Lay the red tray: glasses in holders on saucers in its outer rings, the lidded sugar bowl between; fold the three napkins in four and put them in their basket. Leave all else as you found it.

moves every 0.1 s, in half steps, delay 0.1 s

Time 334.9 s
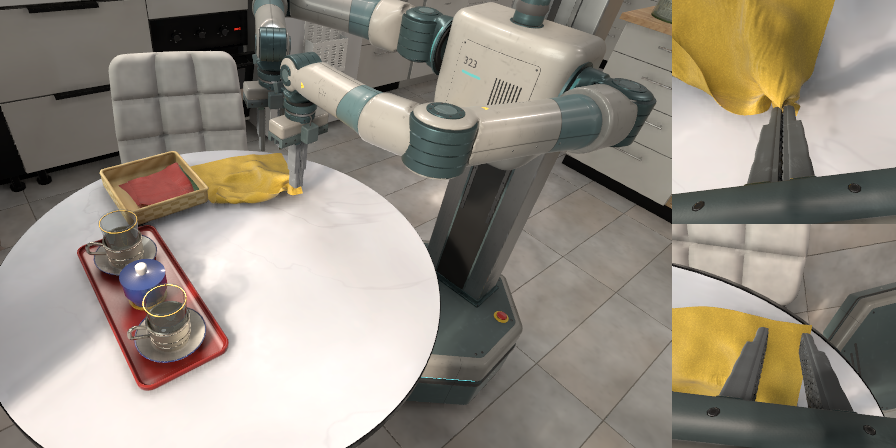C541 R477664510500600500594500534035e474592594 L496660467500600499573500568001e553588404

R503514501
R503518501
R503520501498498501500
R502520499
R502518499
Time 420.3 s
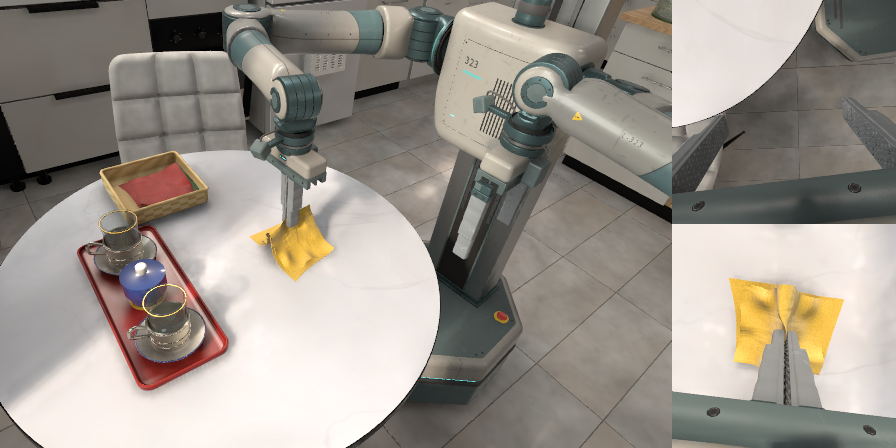C541 R496653424501600500431501573002e465588504 L578625392500600500573500569128e647574345

R501432502
R498430504
R491436505500504500500
R474446510500508500500e500468512
R459458516500512500500e495476524
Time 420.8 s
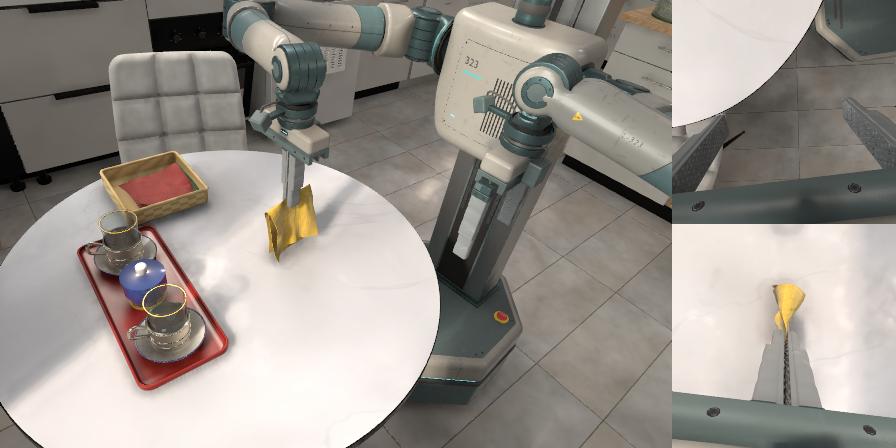C541 R495640424500600500432500573002e465580504 L578625392500600500573500569128e647574345

R446468522500516500500e493482529
R440474525500518500500
R436478525500518500500
R436476525500518500500
R434476526500520500500
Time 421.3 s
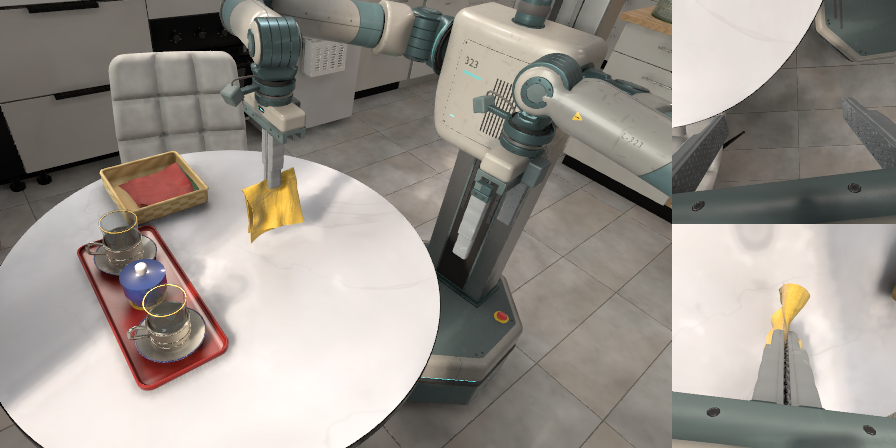C541 R485633428500600500440500580002e464576510 L578625392500600500573500569128e647575345

R436476525499520503500
R436476525499520503500
R436476525501518502500
R439478523500518500500
R445480520500516500500
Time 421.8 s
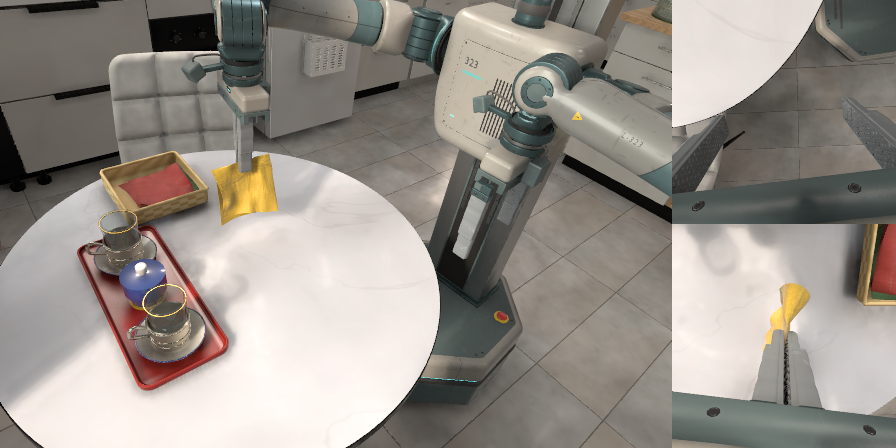C541 R471628432500600500452500588002e463575516 L578625392500600500573500569128e647574345

R457484517498514501500
R467486514
R480492509501506502500
hold
hold
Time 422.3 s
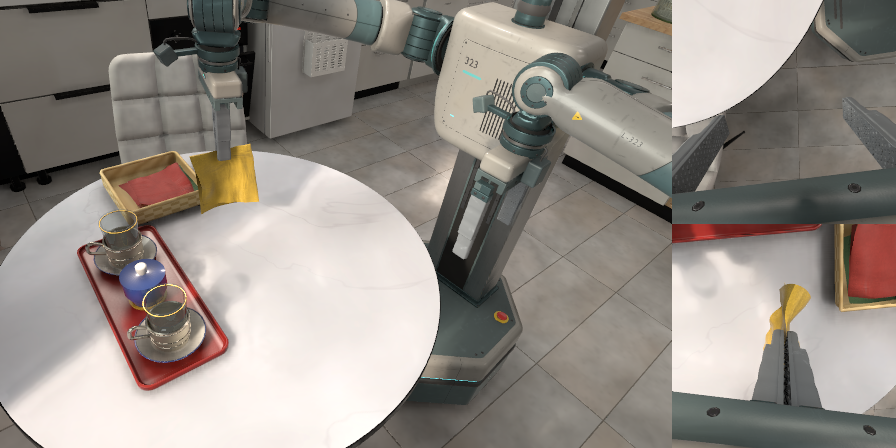C541 R461625435500600500460500592002e462574519 L578625392500600500573500569128e647574345

R501498502
hold
hold
hold
hold
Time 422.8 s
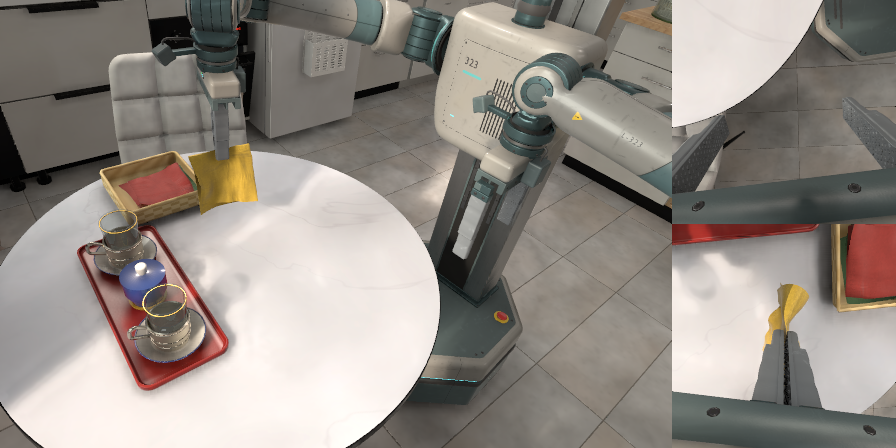C541 R461625436499600500461499592002e462574519 L578625392500600500573500569128e647574345

hold
hold
hold
hold
hold
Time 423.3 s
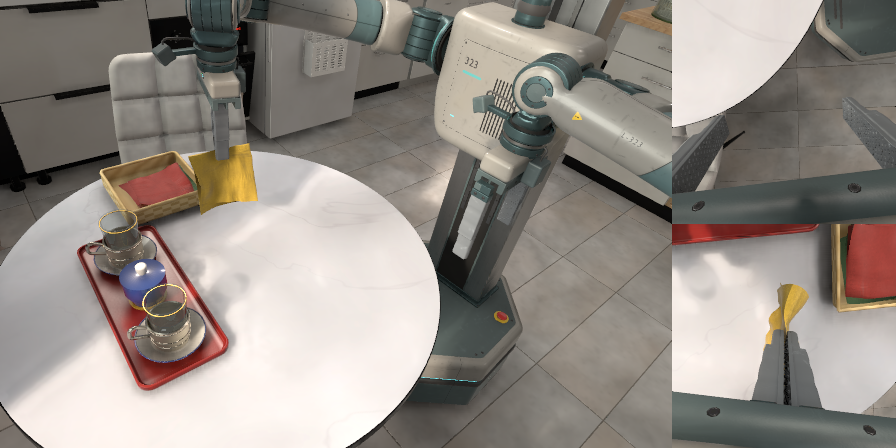C541 R461625436499600500461499592002e462574519 L578625392500600500573500569128e647574345

hold
hold
R493498504497504499500
R486498508497508499500
R473496513495514498500
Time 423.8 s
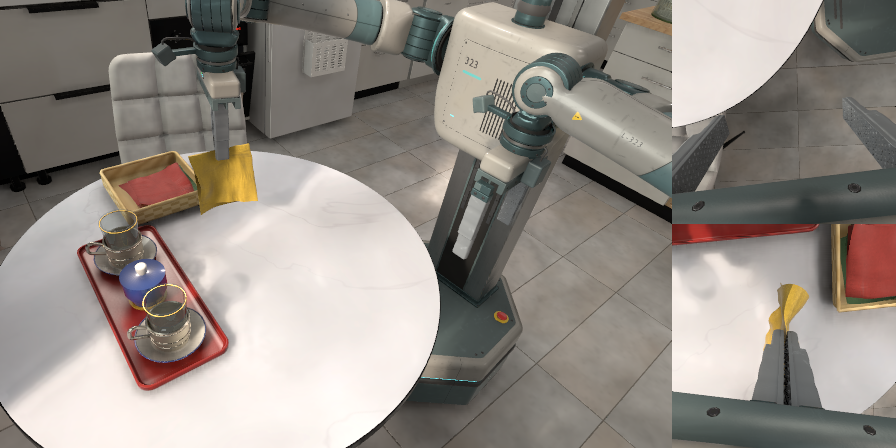C541 R461625436499600500461500592002e462574519 L578625392500600500573500569128e647574345

R463496516495520498500
R454496519493524499500
R447498521493526499500
R444498523493528499500
R444498523493530499500
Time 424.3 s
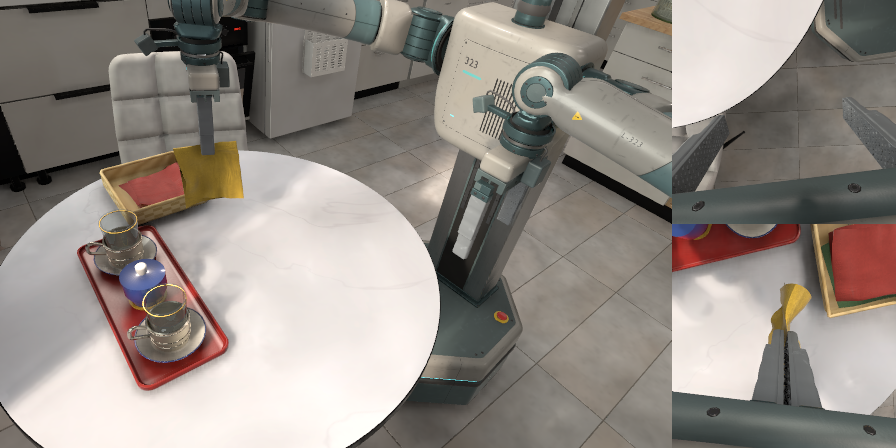C541 R453625439500600496474504596002e461575524 L578625392500600500573500569128e647574345

R444498523492530502500
R444496523492530502500e498500524
R444496523492528502500e498496522
R444496523493528499500e499500519
R444496523493528499500
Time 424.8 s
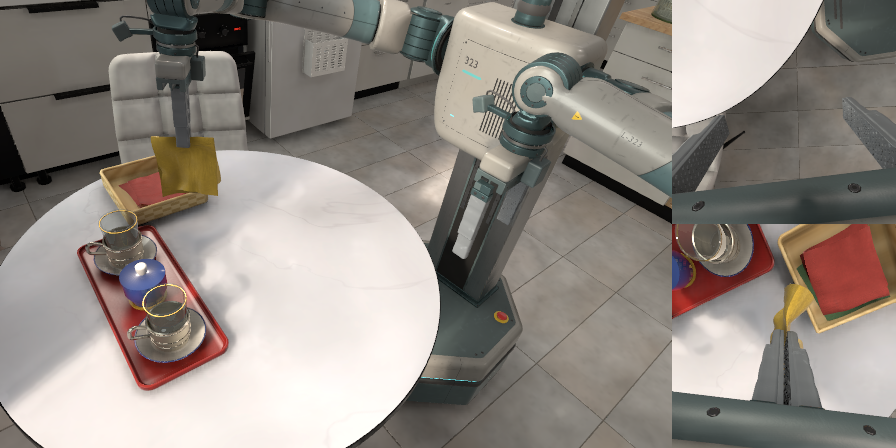C541 R441625443499600491495509599002e461575530 L578625392500600500573500569128e647574345

R444496523491528500500
R442496524491530500500
R442496524491530500500
R443496521491530500500
R443498516492530502500
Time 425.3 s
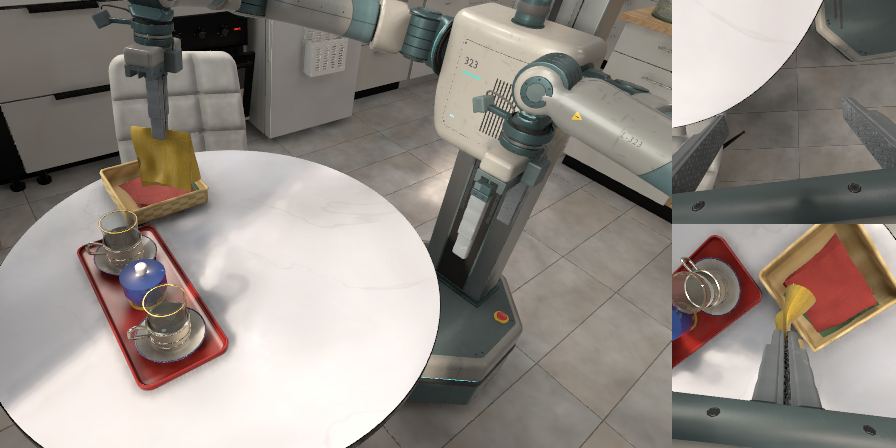C541 R428624447497599485516515598002e460576535 L578625392500600500573500569128e647575345

R443500509490532503500
R445502501490534506500
R445502492488536507500
R445502488489536509500
R445502485489536509500
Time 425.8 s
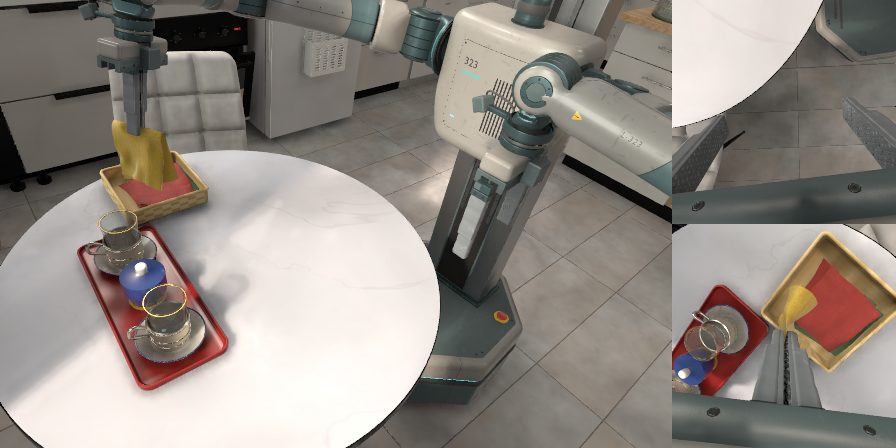C541 R416625448491598480538522590002e460577536 L578625392500600500573500569128e647575345

R445502485487536510500
R444502486487536510500
R444502486487538510500
R444502486487538510500
R446504487487536510500
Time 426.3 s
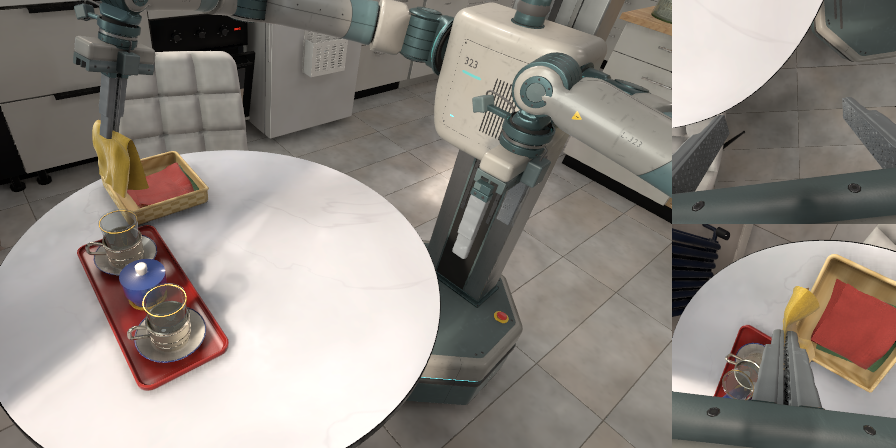C541 R404626445479595475558532575002e460579534 L578625392500600500573500569128e647575345

R452510488489532509500
R459516489491528508500
R472530491494518506500
R483542494498510504500
R496546500
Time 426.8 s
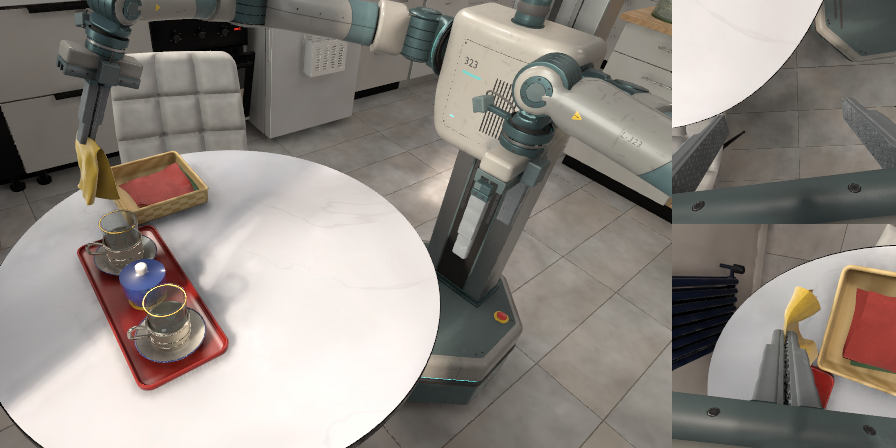C541 R394629442469592474571540558002e460581531 L578625392500600500573500569128e647575345

R508546507499502503500
R522534518
R535524526497500502500
R544516533497500502500
R547514535e501504559
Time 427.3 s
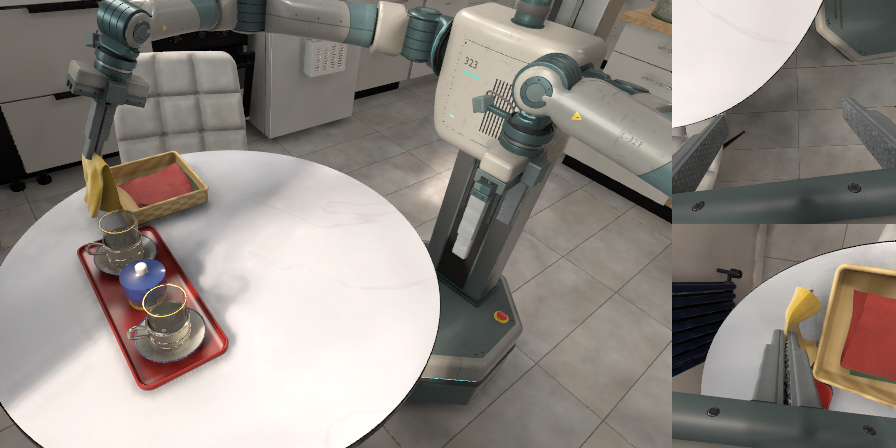C541 R396638444467591474572542556002e459585536 L578625392500600500573500569128e647575345

R546510533498500501500
R543508531498500501500
R535506526498500501500
R528506521
R519502512
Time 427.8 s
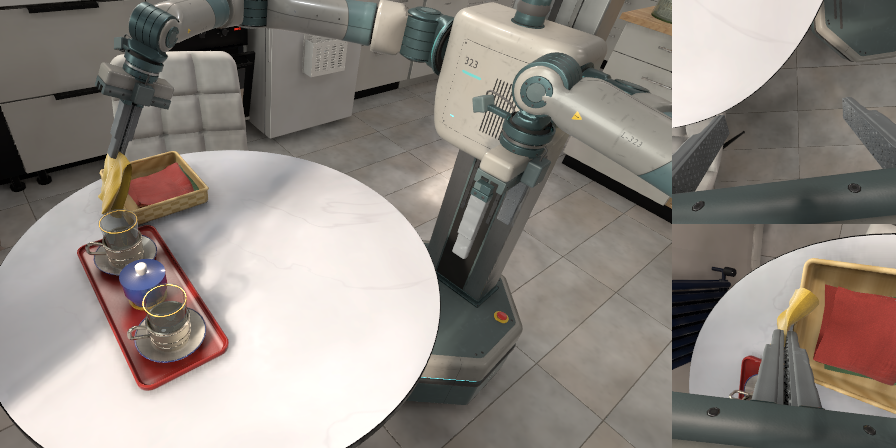C541 R404641451466590473571544555002e460586548 L578625392500600500573500569128e647575345

hold
hold
R503498501
hold
hold
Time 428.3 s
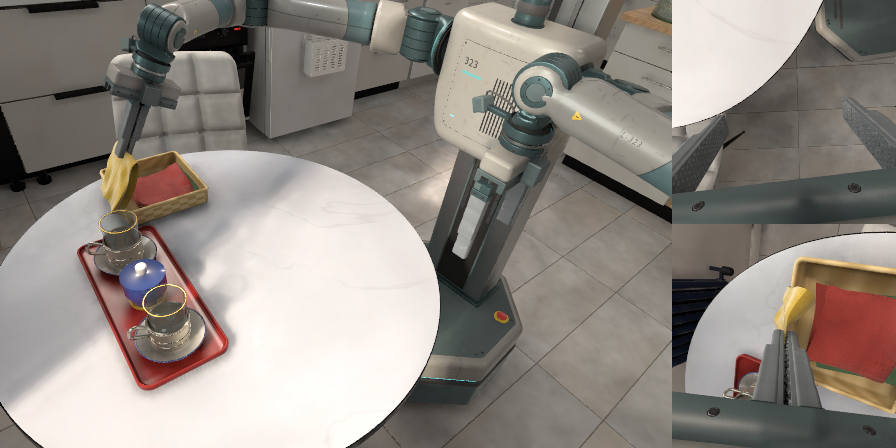C541 R406641452466590473571544555002e460586550 L578625392500600500573500569128e647575345

hold
hold
hold
R503496498
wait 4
R506500506
R509504508499500503500
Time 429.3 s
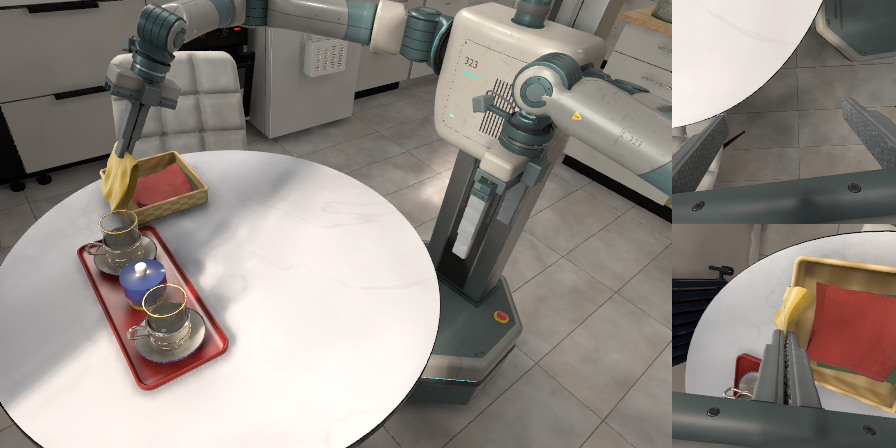C541 R406641452466590473571544555002e460586550 L578625392500600500573500569128e647575345

R517510513498500504500
R522514518498500504500
R526516522496500505500
R529520523496500505500
R531522526497500506500
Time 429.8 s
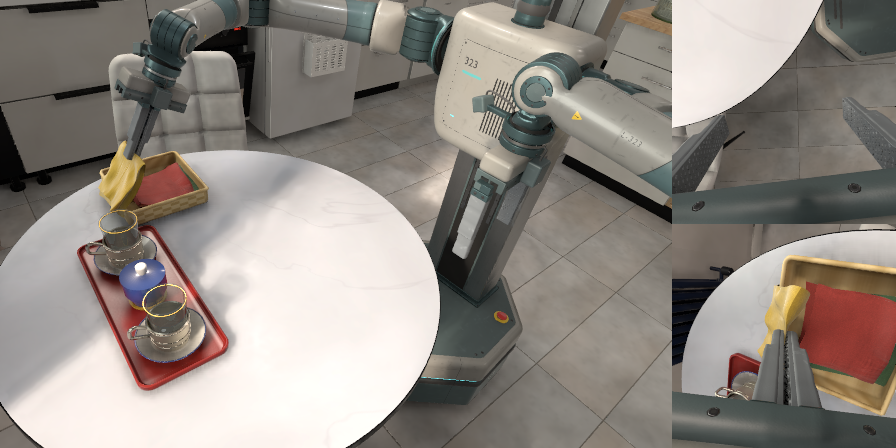C541 R410644455464588471570547554002e460588555 L578625392500600500573500569128e647575345

R531522526497500506500
R531520526497500506500
R532522523496500505500
R530524524496500505500
R529524523496500505500
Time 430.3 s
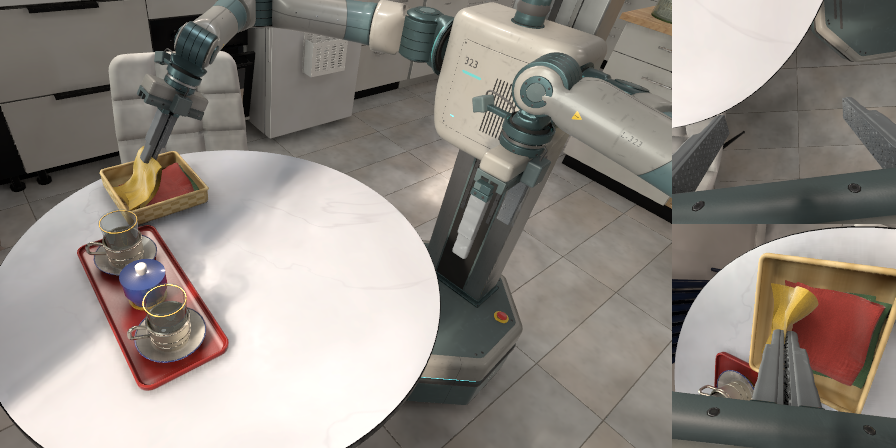C541 R416649460460586469568551553002e462591564 L578625392500600500573500569128e647575345

R529524523494500506500
R531524522494500506500
R528524521496500505500
R526520517496500505500
R522518515498500504500
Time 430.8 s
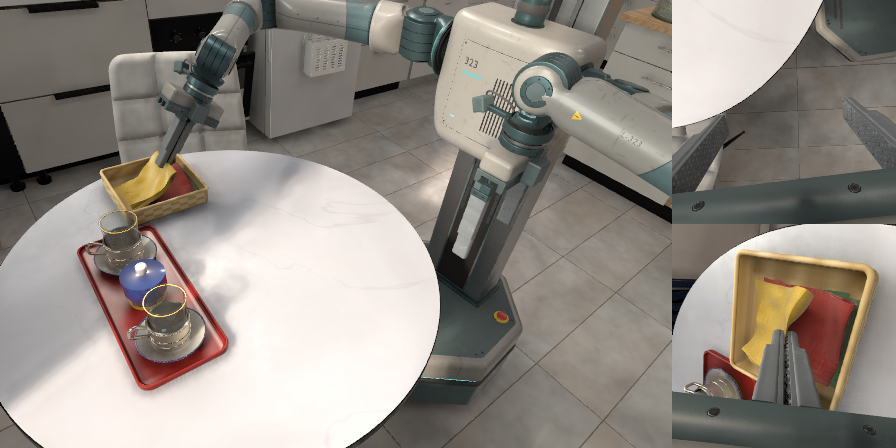C541 R421654465456583466566556551002e464594571 L578625392500600500573500569128e647575345

R516514512498500504500
R511506507
R506502503
hold
hold
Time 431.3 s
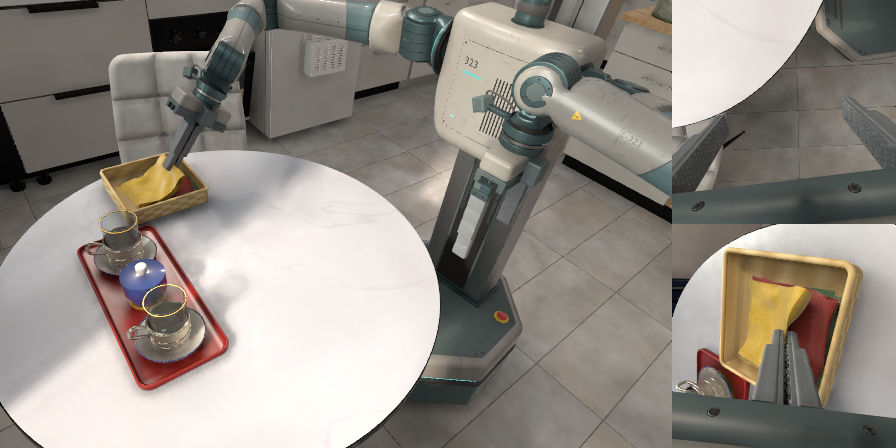C541 R424657467455582465565557550002e466595575 L578625392500600500573500569128e647575345

hold
R503498501
R503500501503500498500
R504504502507500492500
R504506502511500487500
R506510503514500480500
R508512502518500476500
R509514504520500475500e484484452
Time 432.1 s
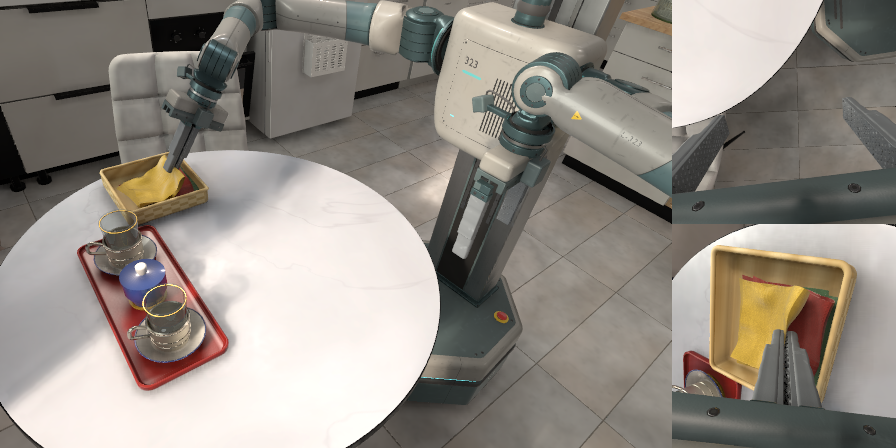C541 R424659467462588470569548554002e465595572 L578625392500600500573500569128e647575345

R509514504520500475500e485486449
R507512505518500476500
R506508503516500479500
R506508503512500484500
R505504502508500491500
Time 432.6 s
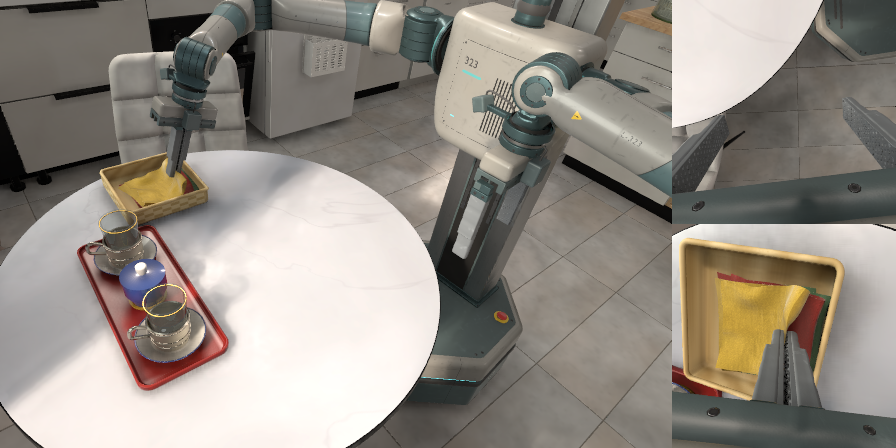C541 R425662468478596483576528559002e462592563 L578625392500600500573500569128e647574345

hold
hold
hold
R500498500500500500511
hold
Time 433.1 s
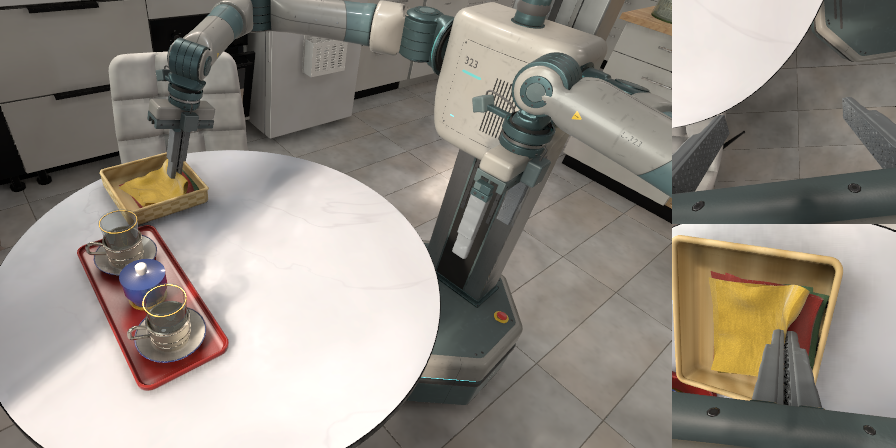C541 R426662468481597485576524560002e461592560 L578625392500600500573500569128e647575345

hold
R503498501
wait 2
R504494502
R505488504
R507482505
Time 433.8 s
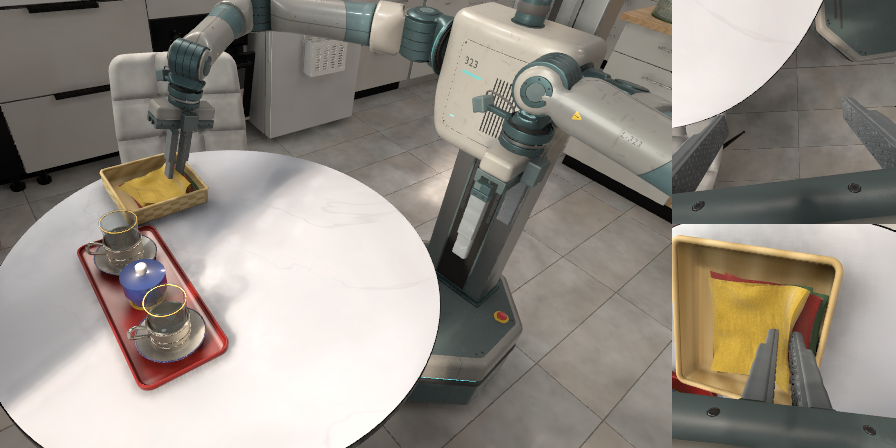C541 R426662468481597485576524560013e461592560 L578625392500600500573500569128e647575345

R511476507
R512472509
R515468510
R516466512
R516466512501500497500
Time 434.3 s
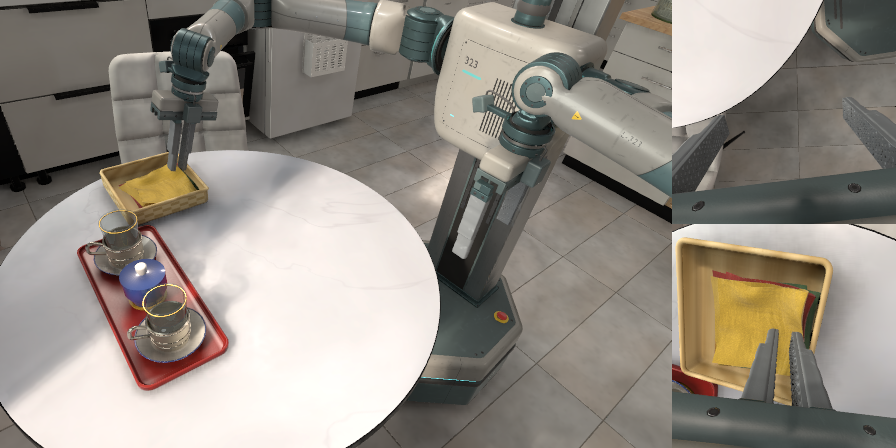C541 R428657470481597485576524560013e462591562 L578625392500600500573500569128e647575345

R515464510502500496500
R511464507504500495500
R511464507504500495500
R511464507503500494500
R511462507505500493500
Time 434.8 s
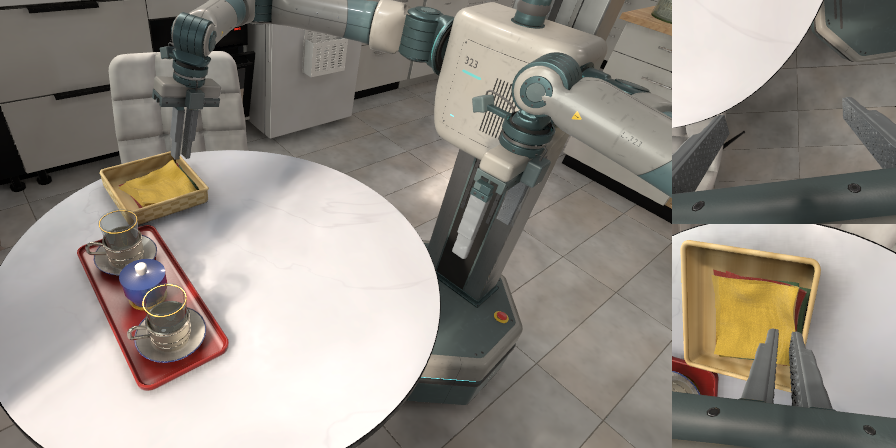C541 R430651472483598487577521560013e462588563 L578625392500600500573500569128e647575345

R511462507505500493500
R510464506506500494500
R510470506504500495500
R507474505502500496500
R507480505502500496500
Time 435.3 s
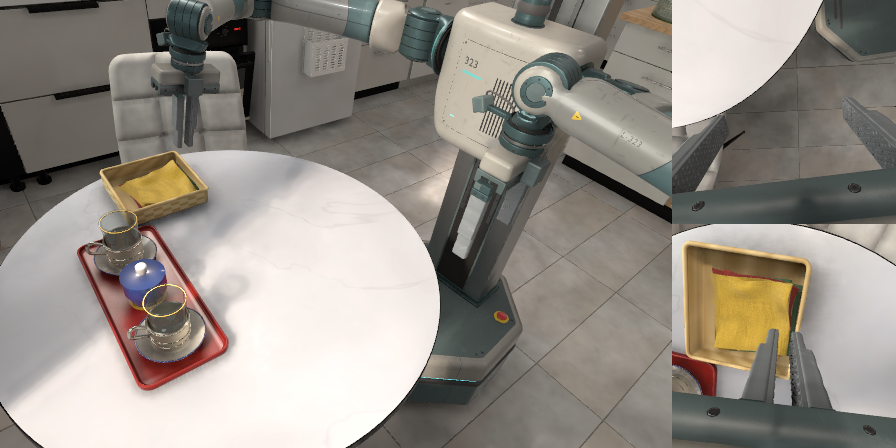C541 R432644473488599490578516561013e462585562 L578625392500600500573500569128e647575345

R505486504
hold
hold
hold
R513492502500498500507
R524484502502498499521
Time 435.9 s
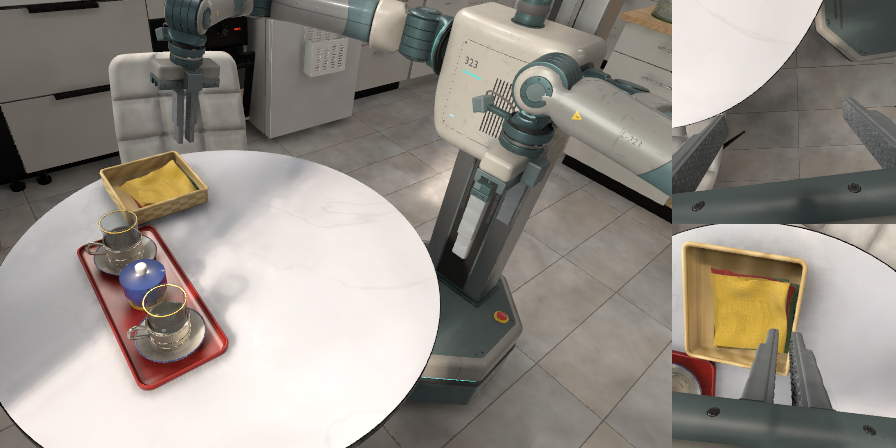C541 R432642473489599491578514561013e462584561 L578625392500600500573500569128e647575345

R540472505502498496500
R552462507504496495518
R563456510506496494500e502476499
R575452510506494494516
R581454509505496493500
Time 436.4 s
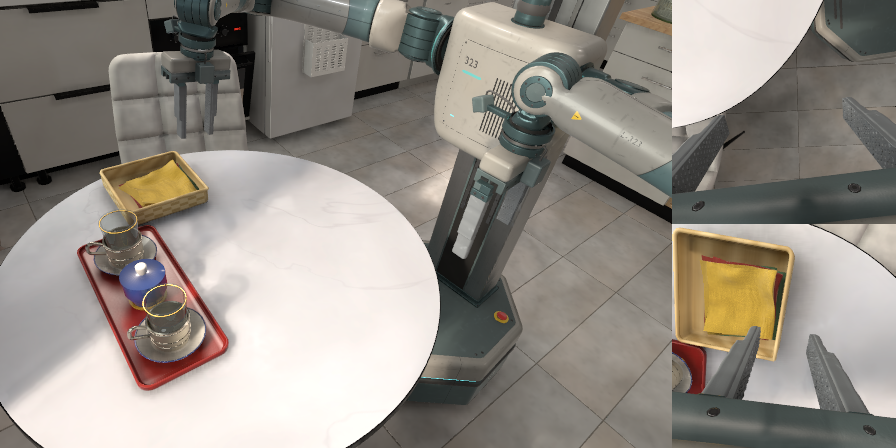C541 R440636474491599493577511563052e462582562 L578625392500600500573500569128e647575345

R585456507505496493514
R585462505503496494500
R588468501504496495514
R590472500504496495500
R591472499504496495514
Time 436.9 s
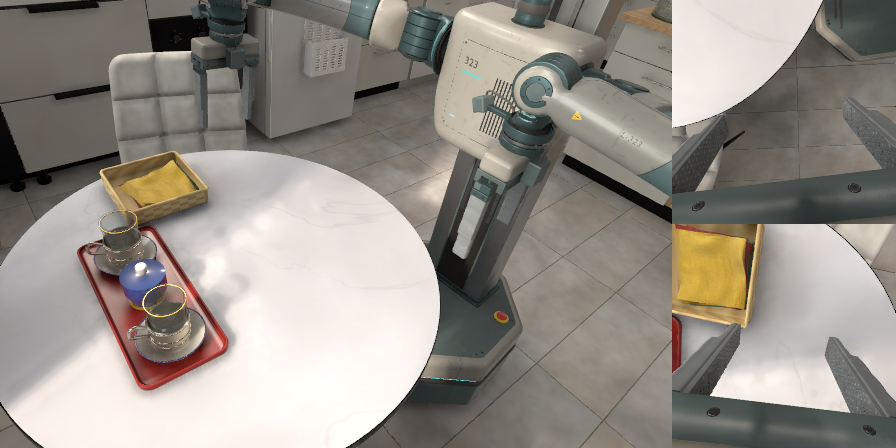C541 R457628476495600496575506566096e463578562 L578625392500600500573500569128e647575345

R591472499504496495500
R590474497504496495512
R585476500504496495500e499476473
R578478500502496496506e500474479
R564482500502496496500e500480479
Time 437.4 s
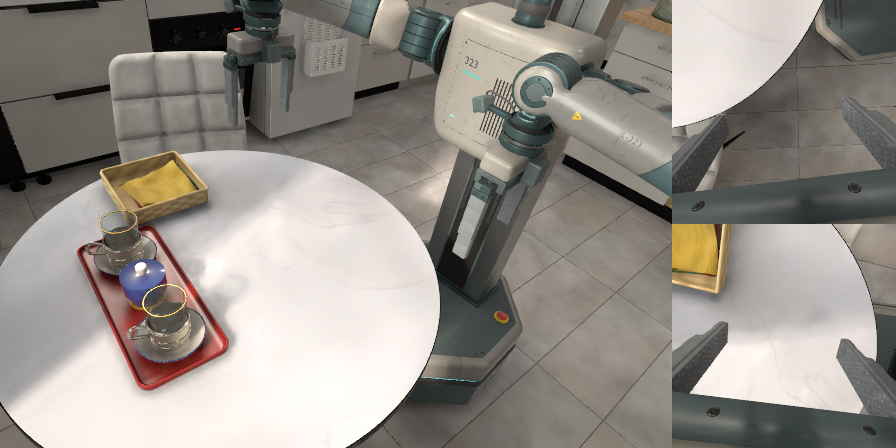C541 R476623476498600499573502568122e462574558 L578625392500600500573500569128e647574345

R550486499
R531490501
hold
hold
hold
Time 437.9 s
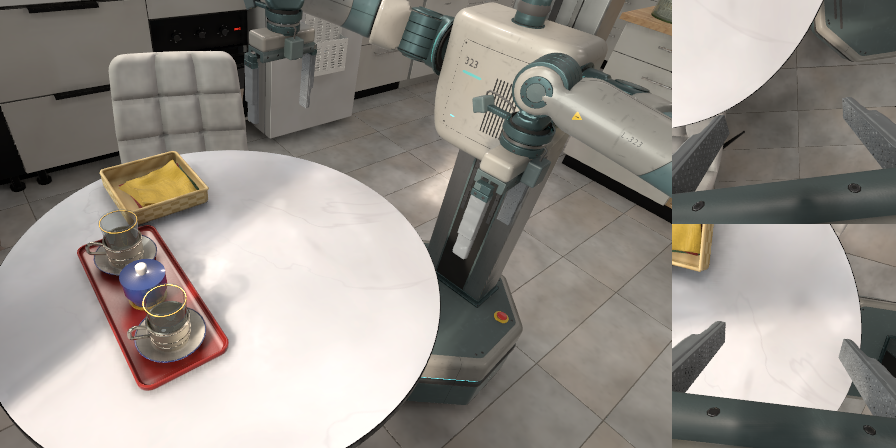C541 R485620476499600500572501569128e462571555 L578625392500600500573500569128e647575345

hold
hold
hold
hold
hold
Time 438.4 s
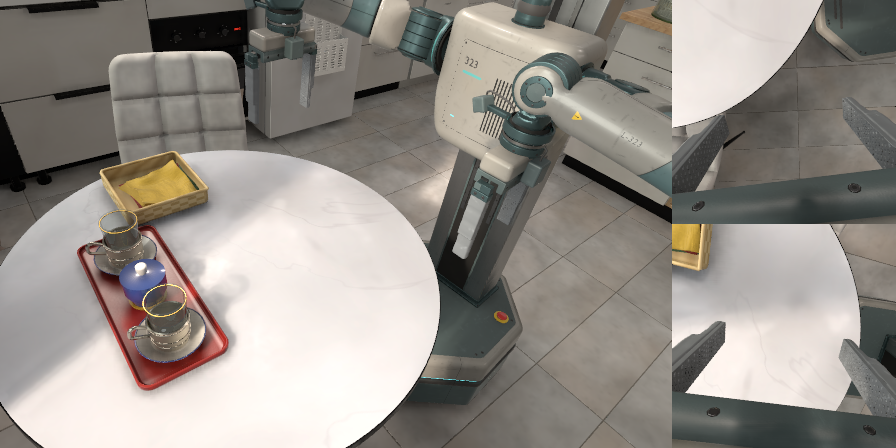C541 R485620476499600500572500569128e462571555 L578625392500600500573500569128e647575345

hold
hold
hold
hold
hold
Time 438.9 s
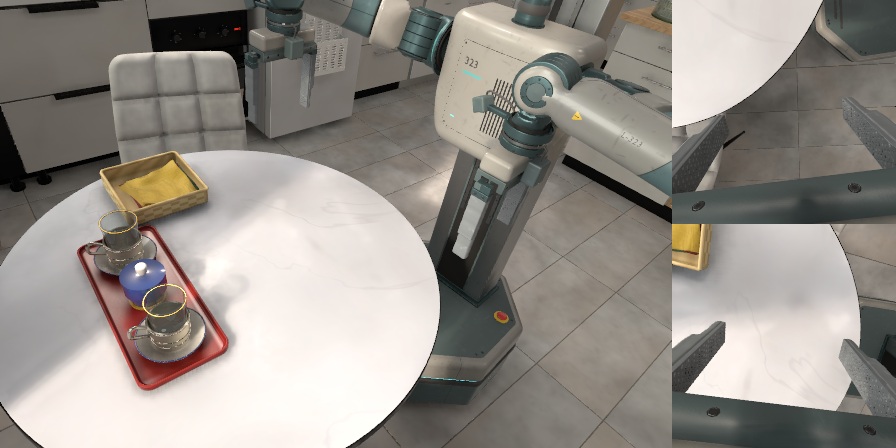C541 R485620476500600500572500569128e462571555 L578625392500600500573500569128e647575345

done
